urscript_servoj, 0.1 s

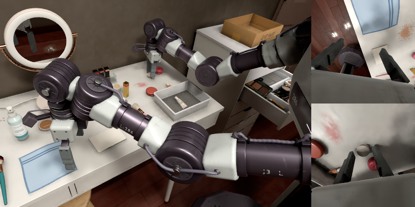R joints 41 18 19 68 3 -112 -60, 573 -459 768, 0 0 -100, 51 -86 0, 48. L joints 60 -8 -10 51 11 -112 16, 677 102 855, 0 0 -100, 24 -97 0, 104. Torso joints 648. Camera 434 435 1359, 8 -75 -65, -98 -18 9
servoj([0.7107, 0.3194, 0.3257, 1.1909, 0.0508, -1.9533, -1.0397]) # right
rq_move(138) # right
servoj([1.0547, -0.1428, -0.1682, 0.8966, 0.1934, -1.9593, 0.2743]) # left
rq_move(0) # left
set_torso([0.648])

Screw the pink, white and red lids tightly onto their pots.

servoj([0.7001, 0.3147, 0.3302, 1.1731, 0.0501, -1.9232, -1.0398]) # right
